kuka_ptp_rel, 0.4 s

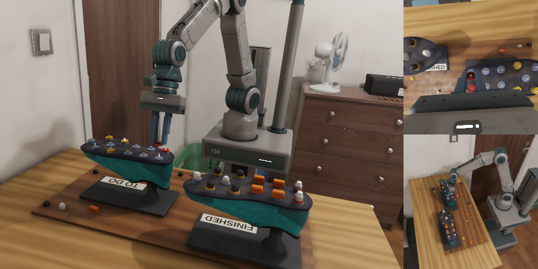R joints 28 17 13 107 3 41 -21, 564 -127 1044, 29 2 -96, 7 -100 0, 18. Torso joints 517. Base. Camera 1203 183 1334, -89 -27 -36, -31 95 6

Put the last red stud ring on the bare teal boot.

PTP_REL {A1 -0.37, A2 1.77, A3 -0.22, A4 1.94, A5 -0.31, A6 -3.70, A7 0.08}
GRIP(0.4)
